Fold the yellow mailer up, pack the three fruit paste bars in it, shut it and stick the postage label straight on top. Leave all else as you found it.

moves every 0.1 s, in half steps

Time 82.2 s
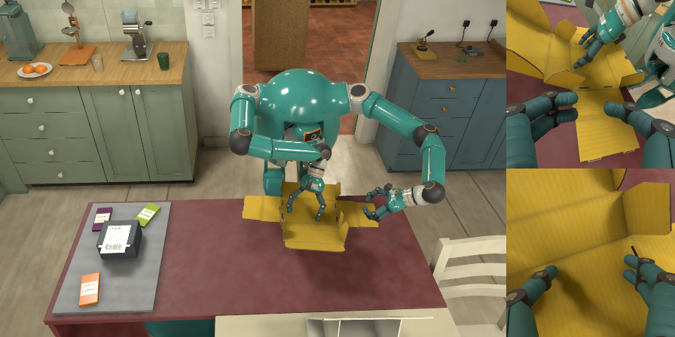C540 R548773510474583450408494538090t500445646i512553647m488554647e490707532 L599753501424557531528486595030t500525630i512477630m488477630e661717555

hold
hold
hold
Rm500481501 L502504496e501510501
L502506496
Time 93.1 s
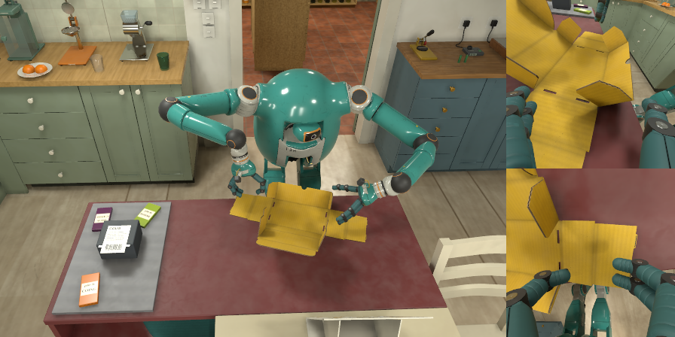C540 R498759524519597485404522519058t500464636i512539640m488539640e423699573 L579762514414551509506493600126t500580644i512414641m488418643e672737571

R558424499485520510500 L523480490502504496500
R573430494488518516500t500490503 L523482487502504496500
R584450489488518519500i500502500 L522484486503504497500
R593470484486518520500t500499500 L524486484503504497500
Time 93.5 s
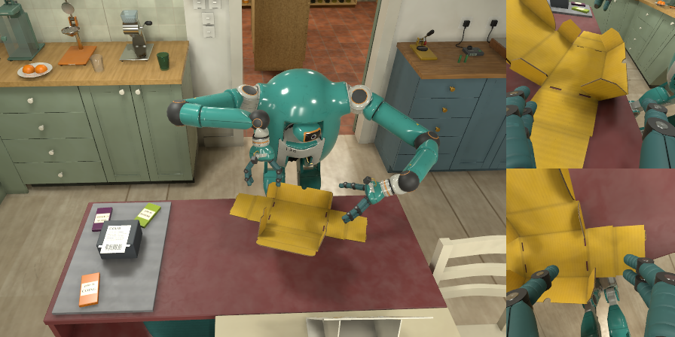C540 R510745523508596473406516530089t500447646i512553647m488553647e437695557 L583759513416553512509492599126t500580644i512414641m488418643e672734569

R597492480487518522500t500499500 L522490483502504496500
R599512476487518522500e640488416 L522490480502504496500
R587536471486518520500 L521494479503504497500
R571554469486518520500e620502455 L521492479503502497500
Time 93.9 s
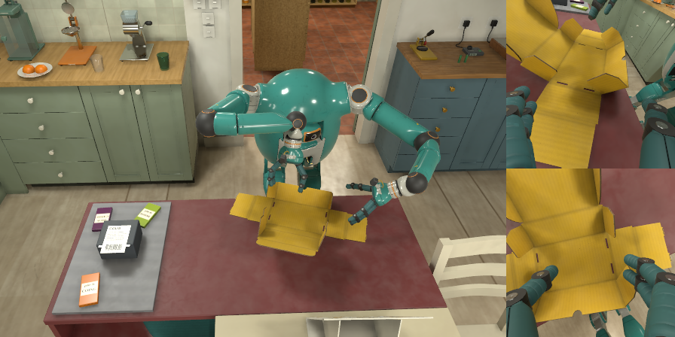C540 R532746517486592463410503542090t500446646i512553647m488553647e465693539 L589756508418554516512489599126t500580644i512414641m488418643e670732566

R546574464486516520500e601508469 L521494479503502497500
R522586462486514520500e576524478 L521492479502504496500
R501590462489512515500 L520494477502504496500
R487584461494508508500 L520494477502504496500
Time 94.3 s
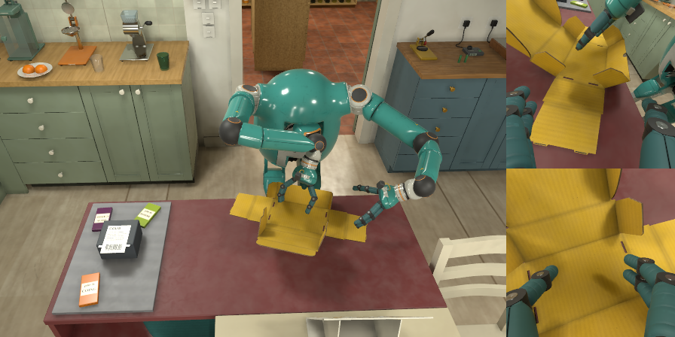C540 R538763509468585457415495552090t500446646i512553647m488553647e483698533 L593755503419556519514487598126t500580644i512414641m488418643e667731562

R484560466 L520492477
R487540479 L520494480501502499500
R493526493 L512496489501502499500
R497518497
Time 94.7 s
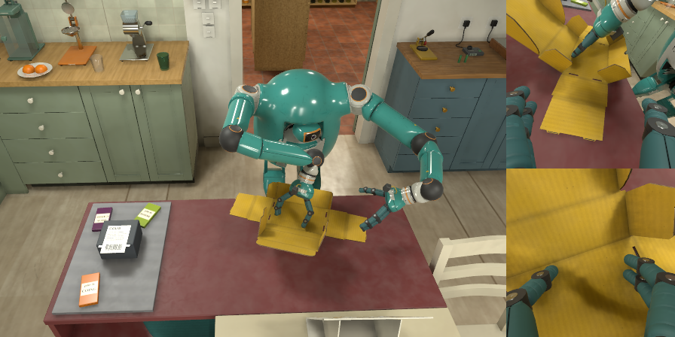C540 R535773504467584456416495554090t500446646i512553647m488554647e482704532 L597753500420557521516486598126t500580644i512414641m488418643e664729559

R504514499500496500500
R509514498500490500500 L500502497
R514512498500484500500m500497501
R520512496501480499500
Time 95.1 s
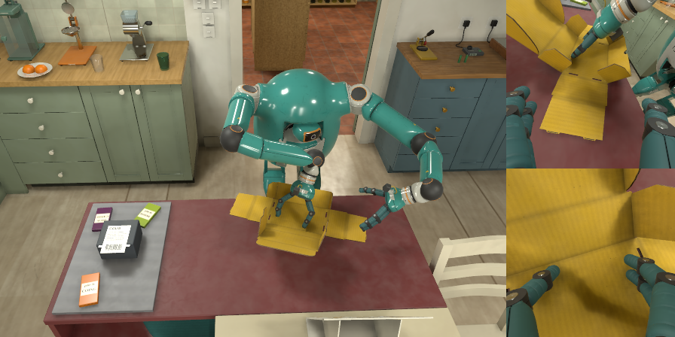C540 R537773504469583454413495550089t500449646i512553647m488558646e483704532 L597754500421557521516486598126t500580644i512414641m488418643e664729559

R527512495501476499500t500496500m500493501
R532512493501474499500t500497500i500499500m500496501
R532512493501474499500t500503500i500496500m500493501
R527512495503476500500t500508500i500492500m500488501
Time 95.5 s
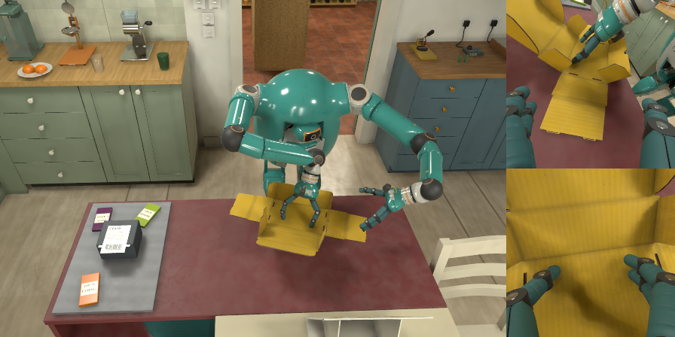C540 R542773502477583450406495535088t500451646i512552647m488560646e484704532 L597754500421557521516486598126t500580644i512414641m488418643e664729559

R521512497503480500500t500511500i500489500m500485502
R517512498501486499500t500505500i500493500
R510512502501492499500t500498500i500499500m500489501
Rt500493500i500504500m500490501
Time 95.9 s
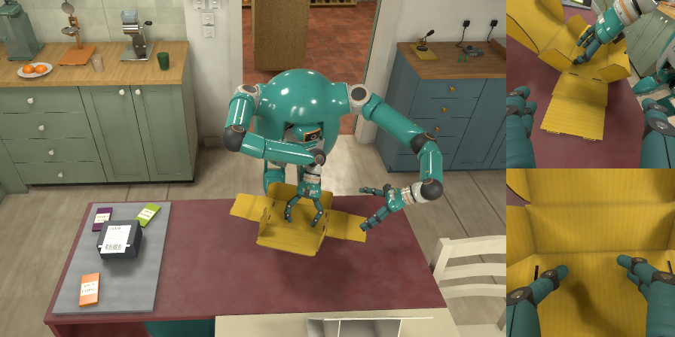C540 R545773501481583448404495526073t500460645i512543647m488558646e484704532 L597753500421557521516486598126t500580644i512414641m488418643e664729559

Rt500491501i500505500
Rt500490501i500505500m500492501
R504510502501498499500t500490501i500504500m500493501
Ri500503500m500494501
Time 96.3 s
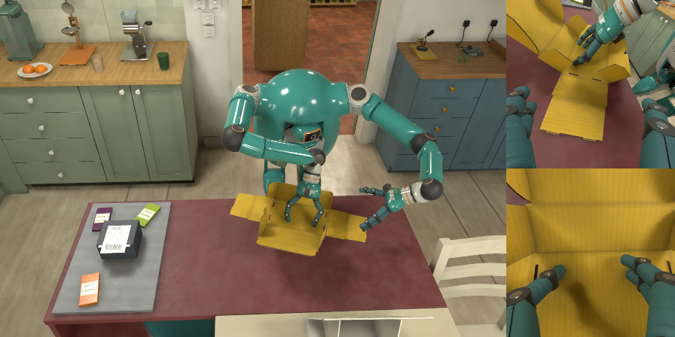C540 R546773501482583448403495525079t500456646i512549647m488557646e484704532 L597753500421557521516486598126t500580644i512414641m488418643e664729559

R503512500t500492500i500503500m500495501
R503512500t500493500 L502500496
Rt500493500
hold
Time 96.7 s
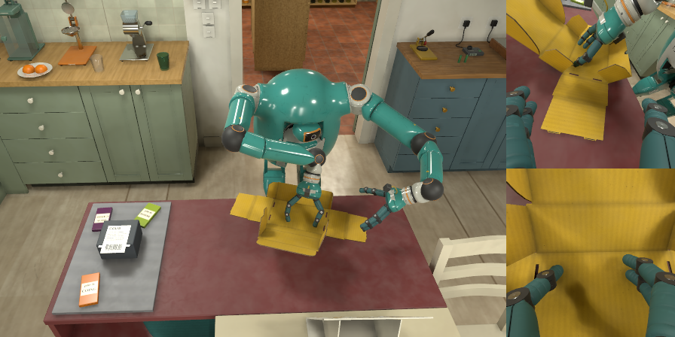C540 R546773501482583447403495525083t500453646i512551647m488556646e484704532 L597753499421557521515486598126t500580644i512414641m488418643e663729559

Rm500496501
Ri500501500
Lt500501499i500499499m500499499
Lt500507495i500494496m500494496
Lt500515489i500489492m500486491
Lt500519485i500486490m500482488
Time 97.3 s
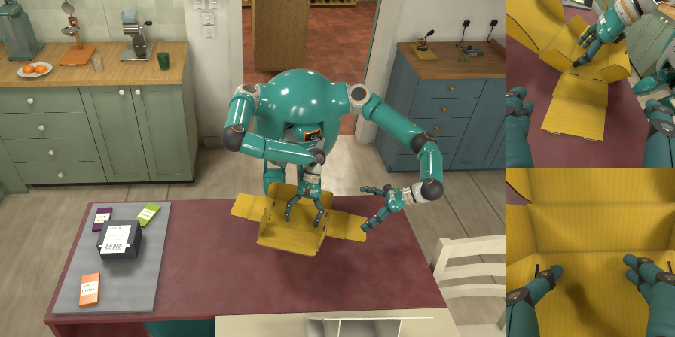C540 R546773501482583447403495525084t500453646i512552647m488557646e484704532 L597753499421557521516486598126t500586639i512409637m488413640e663729559

Lt500516486i500489491m500485488
hold
Lm500496496
hold
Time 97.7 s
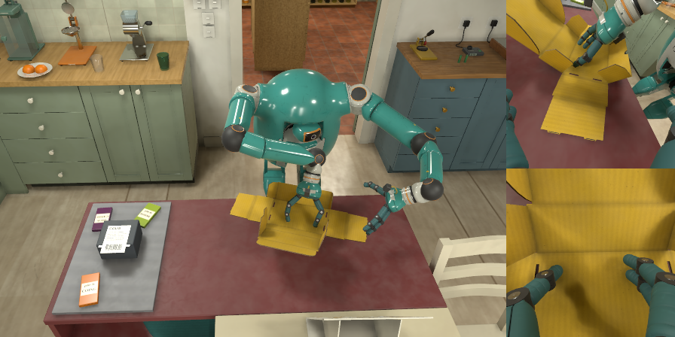C540 R546773501482583447403495525084t500453646i512552647m488557646e484704532 L597753499421557521516486598126t500601626i512400630m488399630e663729559

hold
R503510500504500504500 L480528496
R503506500505500512500t500494500 L464554492
R504504499505498514500 L469572495
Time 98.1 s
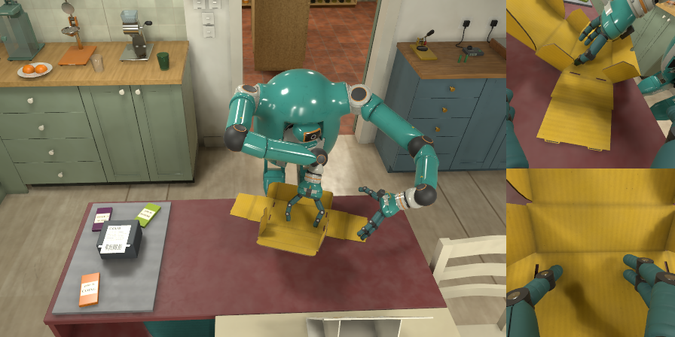C540 R546772501478583448404490525083t500452646i512552647m488553647e486703532 L592761498421557521516486598126t500601626i512400630m488398629e661732558

R503504500505498514500t500492500i500501500 L486570499e490526501
R503506500505500509500t500491500 L497556508
Rt500490499 L502536511
Rt500490499 L506520519
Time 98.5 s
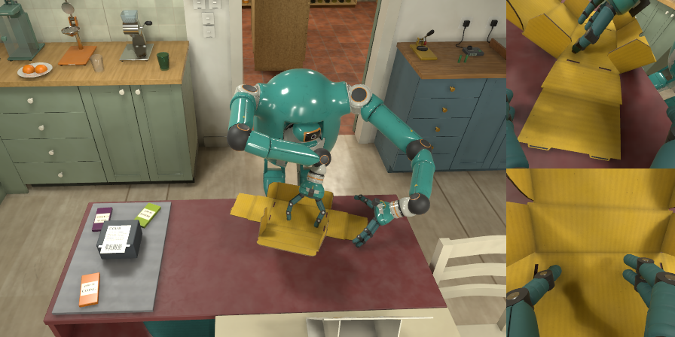C540 R546772501475583450404486525086t500449646i512553647m488553647e489702532 L591771500420557521516486598126t500601626i512400630m488398629e661737559

Rt500489499 L507506523
L510502526
R501508501t500491499 L511502528
Rt500491499 L512502529
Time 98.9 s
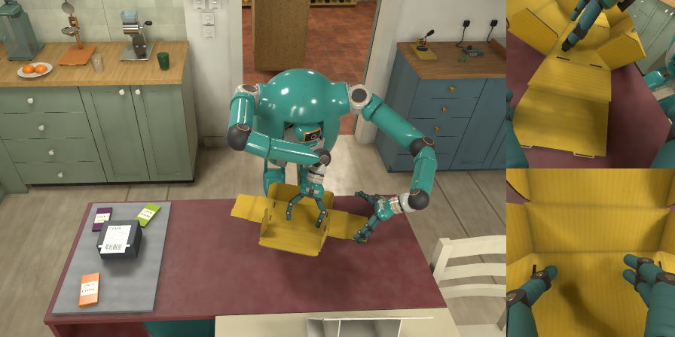C540 R546772501476583450404487525091t500444645i512553647m488553647e489702532 L593771506421557520515487598126t500601626i512400630m488397628e666737564

L512502532
L509500535
Rt500496500 L508500536
Rt500498500 L507502532
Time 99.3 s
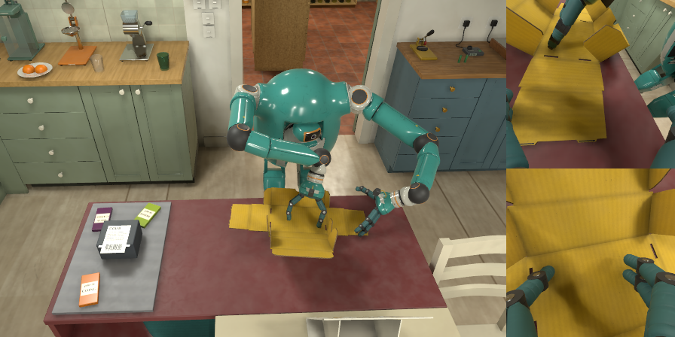C540 R546772501476583450404487524094t500441645i512553647m488553647e489702532 L596771513421557520515487598126t500601626i512400630m488397628e671737570

Rt500499500 L505502527m500501501
Rt500500501 L503502519
R499508501502500506500t500501501 L501500507
Rt500502501 L497480484m500503502
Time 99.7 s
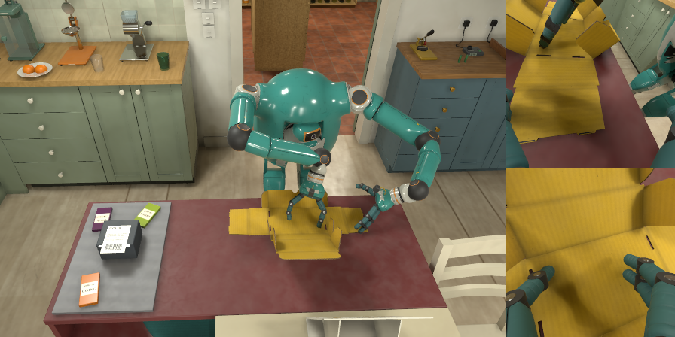C540 R547772501475583449404486524094t500441645i512553647m488553647e489702532 L596771516421557520515487598126t500601626i512400630m488396627e674736573

R494510500503500503500t500503500 L492458464
R480510496501500499500t500504500 L480452451
R465508491500500497500 L472458447m500499499
R458504489500500497500t500505501 L469460447
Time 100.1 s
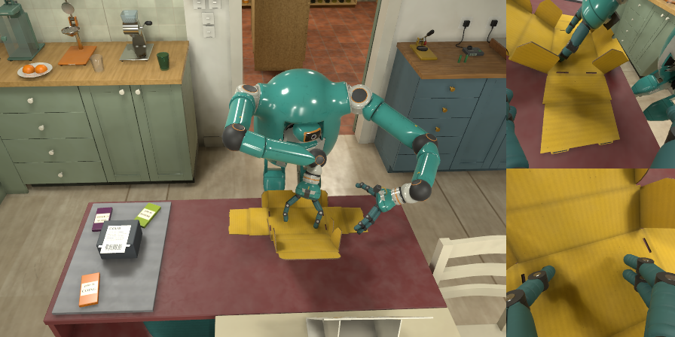C540 R543772500478583449404489524093t500443645i512553647m488553647e485702532 L592761506420557521516486598126t500601626i512400630m488400630e668734565

R457502488500500494500t500506501 L469460447
R458500489499500493500 L469462447
R462500491499500493500 L470466452
R478500493499500496500t500499500 L481478469
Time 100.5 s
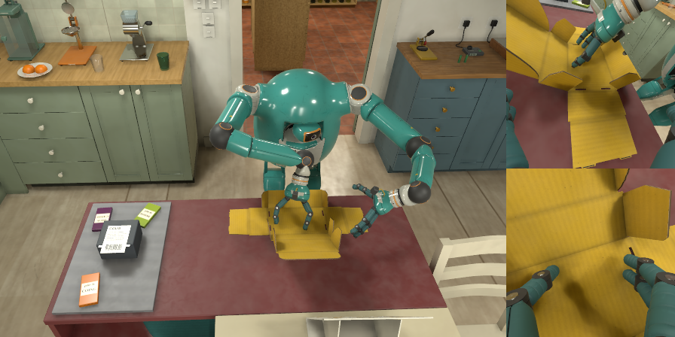C540 R534772498482584448403495524088t500448646i512553647m488553647e474702534 L585753496421557521516486598126t500601626i512400630m488399630e658730554

R493500498
hold
hold
hold
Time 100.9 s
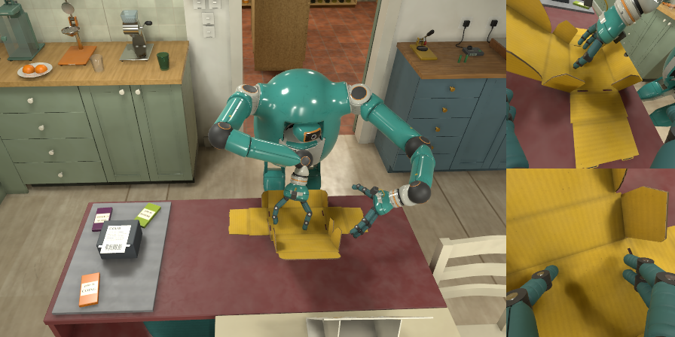C540 R534772498483584448403495524089t500446646i512553647m488553647e473702535 L585753495421557521516486598126t500601626i512400630m488399630e656729553

hold
hold
R499502499 L499502501
hold
hold
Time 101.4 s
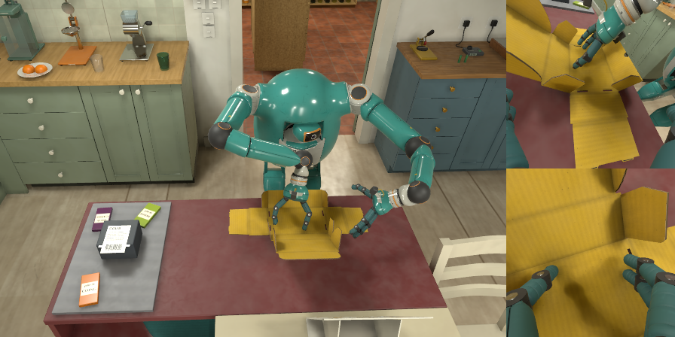C540 R534772497482584448403495524089t500446646i512553647m488553647e472702535 L585753495421557521516486598126t500601626i512400630m488399630e656729553

hold
R504502499500502500500 L487516482500502500500
R509502498500504500500 L477532465500504500500
R510504496500504500500 L468542458
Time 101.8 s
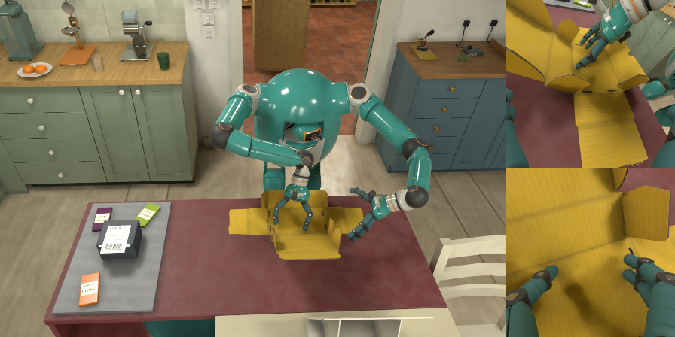C540 R535773497482584448403495526089t500446646i512553647m488553647e474703534 L583756492421557522517486598126t500601626i512400630m488399630e651730550

R509504498 L470542463501502499500
R507516499500502500500e509500498 L467546475499502499500
R503526500m500498500e506508498 L462548488
R500528500 L454538493
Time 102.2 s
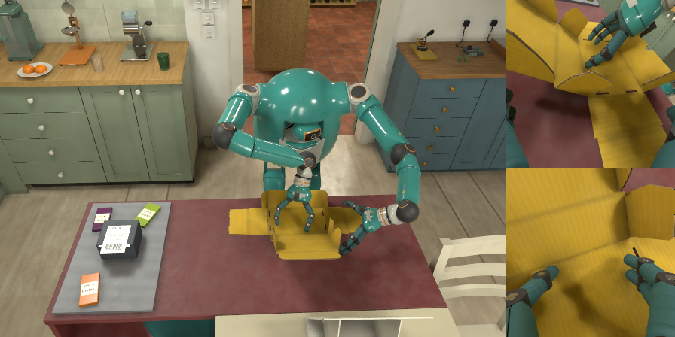C540 R536773497481583448404495527090t500447646i512553647m488557646e476702534 L575765487421557523519486597126t500601626i512400630m488399630e640733545

Rm500495501 L448522498
Rt500498500m500493501 L465506523
Rt500497500 L486502550e559514528
Rm500492502 L499498565
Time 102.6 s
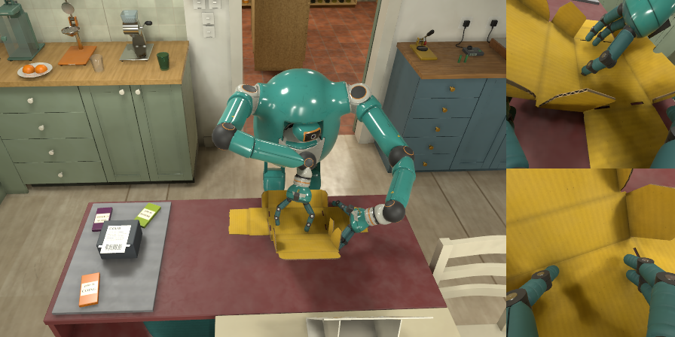C540 R536773497481583448404495527090t500447645i512553647m488557645e476702534 L568768490422558523518486597126t500601626i512400630m488399630e643736547

Rt500497500m500491502 L499496568i500497498
Rm500490502 L499500565496502504500
Rt500496500m500489502 L499508562491504505500i500498499
Rm500488502 L492516548487494509500
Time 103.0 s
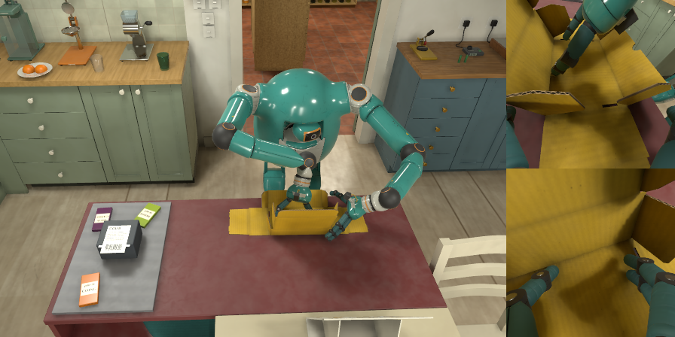C540 R536773497481583448404495527090t500447645i512553647m488557646e476702534 L568769506421557520518491598126t500601626i512396627m488399630e656739556

Rt500496500m500487502 L483516529484484512500
Rt500496500m500487502 L475520517487474512500i500504503
Rm500486502 L473516508492470512500
Rt500496500m500486502 L480510504497482508500i500505505
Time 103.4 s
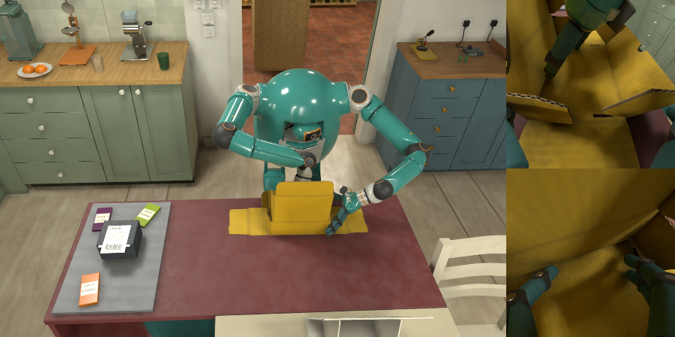C540 R536773497480583448404494527091t500447645i512553647m488557646e476702534 L564771510415552502504501600126t500601626i512395626m488399630e664744565

Rm500485502 L490506501500494503500i500504503
Rm500485502
Rt500496501m500484502 Li500506505
Rm500484502 L497502500
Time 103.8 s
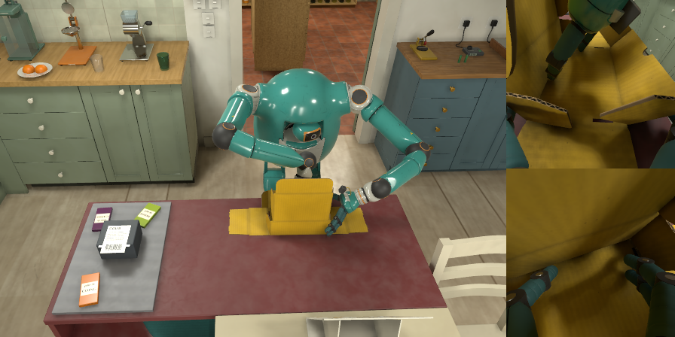C540 R536773497480583448404494527091t500446645i512553647m488556646e476702534 L563772510413550496497502600126t500601626i512397628m488399630e665745567

Rm500483502 L498492491506502500500i500504503
L500480482508500500500
R500528500m500483502 L499470474508498500500
Rm500482502 L500468473507496499500
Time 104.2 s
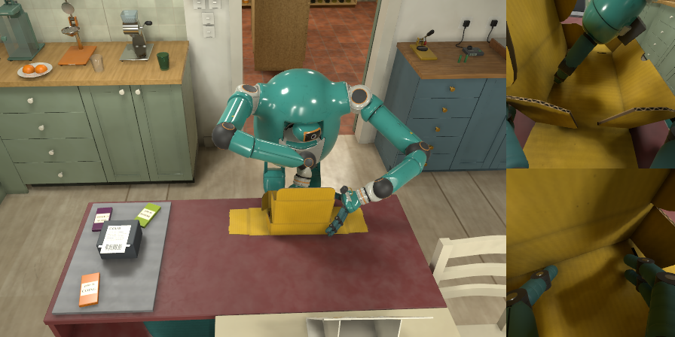C540 R536773497480583448404494527091t500445646i512553647m488555646e476702534 L563767507413550498495497600126t500601626i512400630m488399630e664743565

L500478482i500501501
hold
Rm500482501 Lt500501499i500500501
Li500500501
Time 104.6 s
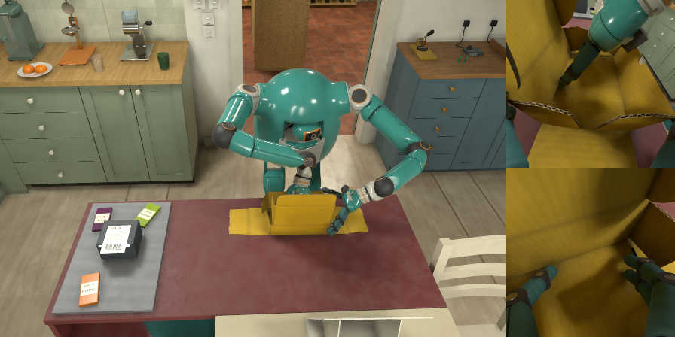C540 R536773497480583448404494527091t500445646i512553647m488554647e476702534 L563766506413550497495496600126t500601626i512398629m488399630e663742563

Lt500502499i500501500
Rm500481501 Lt500501500i500501500
Rt500498500 Lt500497503i500504503m500502502
Lt500487511i500512509m500511509
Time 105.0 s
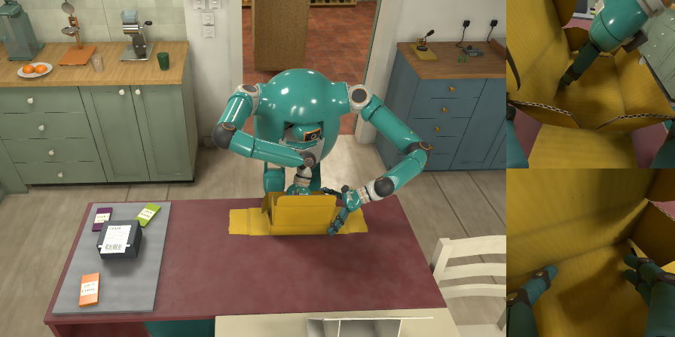C540 R536773497480583448404494527091t500445646i512553647m488554647e476702534 L563765506413550497495496600126t500603625i512399630m488399630e663742563

Rt500499499 Lt500479516i500520513m500521514
Rm500480500 Lt500474518i500521514m500524514
Li500521513m500518510
Lm500510505
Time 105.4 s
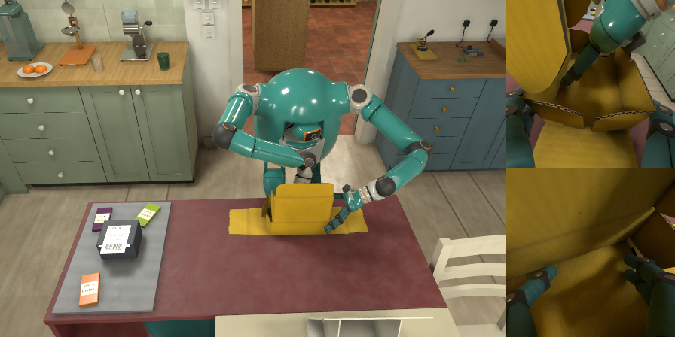C540 R536773497479583448404494528091t500445645i512553647m488555646e476702534 L564765506413550497494496600126t500581642i512416642m488421644e663742563

Lt500490506i500515508m500508504
Rm500479501 Lt500491505i500513506m500507503
Rt500500501 Lt500491504i500513505
L492506497501500501500t500489504i500513505m500506502
